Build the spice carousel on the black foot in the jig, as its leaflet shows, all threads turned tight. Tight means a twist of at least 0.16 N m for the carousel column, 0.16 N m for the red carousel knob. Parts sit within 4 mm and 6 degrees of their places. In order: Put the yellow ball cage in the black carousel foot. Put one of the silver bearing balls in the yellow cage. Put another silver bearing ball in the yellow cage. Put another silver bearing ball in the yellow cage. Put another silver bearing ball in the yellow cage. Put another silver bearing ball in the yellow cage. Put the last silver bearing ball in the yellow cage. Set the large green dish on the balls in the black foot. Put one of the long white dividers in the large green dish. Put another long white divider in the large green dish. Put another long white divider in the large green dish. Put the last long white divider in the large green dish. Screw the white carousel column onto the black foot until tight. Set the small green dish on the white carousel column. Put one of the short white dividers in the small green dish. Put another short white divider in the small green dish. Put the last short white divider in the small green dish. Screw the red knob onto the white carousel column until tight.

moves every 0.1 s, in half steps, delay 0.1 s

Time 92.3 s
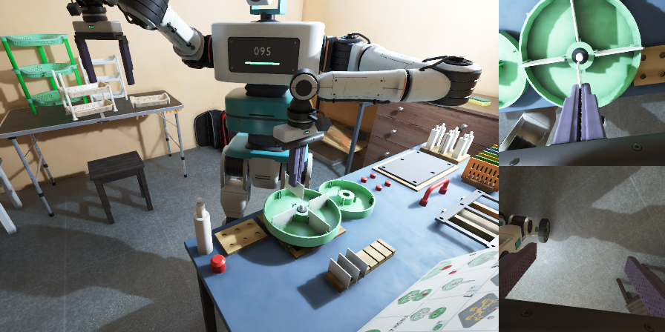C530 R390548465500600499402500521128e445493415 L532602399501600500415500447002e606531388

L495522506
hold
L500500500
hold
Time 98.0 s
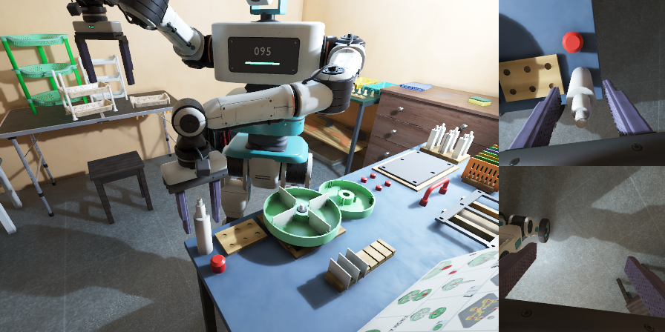C530 R390548465500600499402500521128e445493415 L473609366500600500414500448062e545535389

hold
hold
hold
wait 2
L504482500
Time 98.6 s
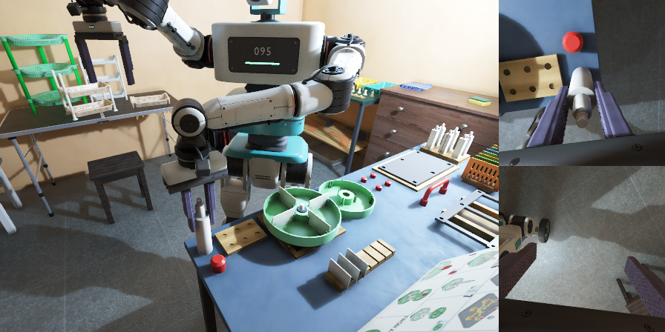C530 R390548465500600499402500521128e445493415 L473609366500600500414500448037e545535389

L512464503500498500500
L535454511500496500500
L560454522500494500500
L580456528502490500500
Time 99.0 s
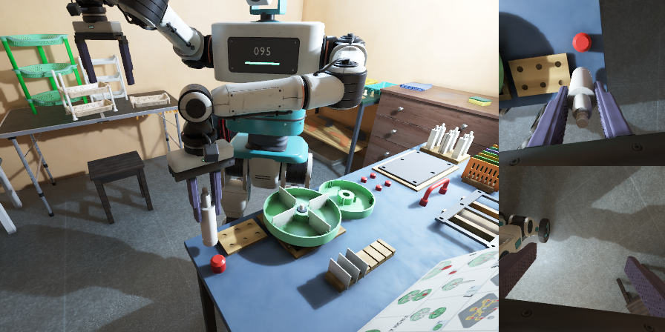C530 R390548465500600499402500521128e445493415 L479601368500600499416499446037e550532386

L589458531502490498500
L591460531502490498500
L591462531502488498500
L593468533502488498500
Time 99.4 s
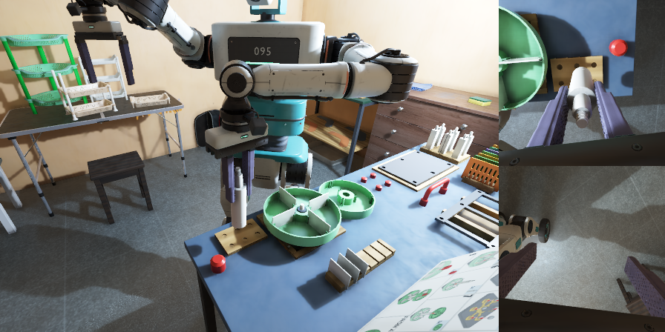C530 R390548465500600499402500521128e445493415 L498592374499600499420499440037e571527382

L595474533502490498500
L597482534502488498500e593488513
L599490534502488498500e592488523
L597498534502490498500
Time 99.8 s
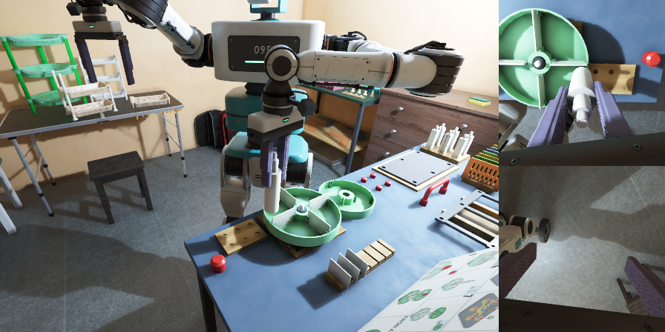C530 R390547465500600499402500521128e445492415 L519587381499600499426499433037e592524384

L589502533502490498500
L568500525502492498500
L547502517502494498500
L523500508
